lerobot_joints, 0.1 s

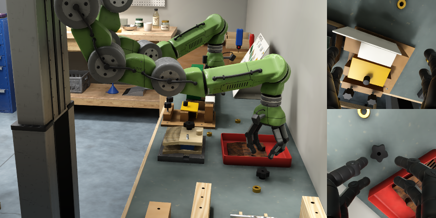R joints -12 25 39 36 136 125 2, 611 -81 88, -2 0 -100, -83 55 1, 40, tips 19 -28 146, 18 28 147, -18 28 147, -18 -28 146. L joints 30 -14 74 54 62 -151 141, 443 406 144, 0 0 -100, 32 -95 0, 126, tips 18 74 147, 18 -74 147, -18 -74 147, -18 74 147. Torso joints 794. Base. Camera 444 -1295 620, -11 94 -32, 99 12 1
{"right_j1.pos": -12.3, "right_j2.pos": 24.9, "right_j3.pos": 38.7, "right_j4.pos": 36.0, "right_j5.pos": 136.4, "right_j6.pos": 125.0, "right_j7.pos": 2.1, "right_grip.pos": 32, "right_thumb_x.pos": 18.7, "right_thumb_y.pos": -28.0, "right_thumb_z.pos": 146.4, "right_index_x.pos": 18.4, "right_index_y.pos": 28.2, "right_index_z.pos": 146.7, "right_middle_x.pos": -18.4, "right_middle_y.pos": 28.0, "right_middle_z.pos": 146.6, "right_ring_x.pos": -18.4, "right_ring_y.pos": -27.8, "right_ring_z.pos": 146.4, "left_j1.pos": 30.0, "left_j2.pos": -14.5, "left_j3.pos": 74.5, "left_j4.pos": 54.2, "left_j5.pos": 62.5, "left_j6.pos": -150.8, "left_j7.pos": 141.2, "left_grip.pos": 100, "left_thumb_x.pos": 18.4, "left_thumb_y.pos": 74.0, "left_thumb_z.pos": 146.6, "left_index_x.pos": 18.4, "left_index_y.pos": -74.1, "left_index_z.pos": 146.5, "left_middle_x.pos": -18.4, "left_middle_y.pos": -74.1, "left_middle_z.pos": 146.5, "left_ring_x.pos": -18.4, "left_ring_y.pos": 74.1, "left_ring_z.pos": 146.5, "t1.pos": 794.0, "forward.pos": 0.0, "left.pos": 0.0, "turn_left.pos": 0.0}

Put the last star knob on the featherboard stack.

{"right_j1.pos": -12.0, "right_j2.pos": 25.5, "right_j3.pos": 36.0, "right_j4.pos": 36.1, "right_j5.pos": 138.7, "right_j6.pos": 120.9, "right_j7.pos": 0.4, "right_grip.pos": 32, "right_thumb_x.pos": 18.7, "right_thumb_y.pos": -28.4, "right_thumb_z.pos": 146.4, "right_index_x.pos": 18.4, "right_index_y.pos": 28.8, "right_index_z.pos": 146.9, "right_middle_x.pos": -18.4, "right_middle_y.pos": 28.2, "right_middle_z.pos": 146.5, "right_ring_x.pos": -18.4, "right_ring_y.pos": -27.7, "right_ring_z.pos": 146.4, "left_j1.pos": 30.0, "left_j2.pos": -14.5, "left_j3.pos": 74.6, "left_j4.pos": 54.2, "left_j5.pos": 62.5, "left_j6.pos": -150.9, "left_j7.pos": 141.3, "left_grip.pos": 100, "left_thumb_x.pos": 18.4, "left_thumb_y.pos": 74.0, "left_thumb_z.pos": 146.6, "left_index_x.pos": 18.4, "left_index_y.pos": -74.1, "left_index_z.pos": 146.5, "left_middle_x.pos": -18.4, "left_middle_y.pos": -74.1, "left_middle_z.pos": 146.5, "left_ring_x.pos": -18.4, "left_ring_y.pos": 74.1, "left_ring_z.pos": 146.5, "t1.pos": 794.0, "forward.pos": 0.1, "left.pos": 0.0, "turn_left.pos": 0.0}
